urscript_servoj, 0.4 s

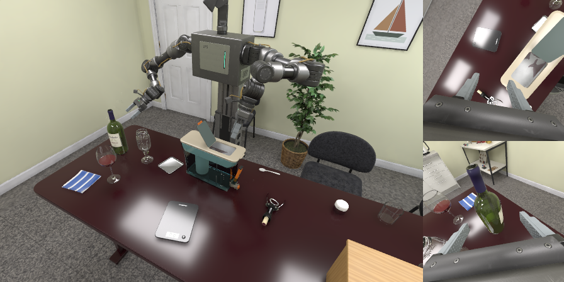R joints 20 61 -73 117 56 -63 50, 493 -444 1014, 78 -33 -53, -40 -92 0, 110. L joints 94 64 -87 112 -74 -5 -107, 536 384 1189, 35 -17 -92, -86 -45 -24, 62. Torso joints 931. Base. Camera 1281 757 1722, -68 -45 -57, -56 83 2
servoj([0.3510, 1.0562, -1.2785, 2.0503, 0.9697, -1.0924, 0.8684]) # right
rq_move(0) # right
servoj([1.6434, 1.1147, -1.5267, 1.9506, -1.2940, -0.0799, -1.8678]) # left
rq_move(111) # left
set_torso([0.931])
set_base([0.000, 0.000, 0.0000])

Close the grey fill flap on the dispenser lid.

servoj([0.3766, 1.1213, -1.2466, 2.1221, 0.7951, -1.1791, 1.0099]) # right
servoj([1.6487, 0.9889, -1.5310, 2.0534, -1.2545, 0.0427, -1.7901]) # left
set_base([0.000, 0.000, -0.0001])
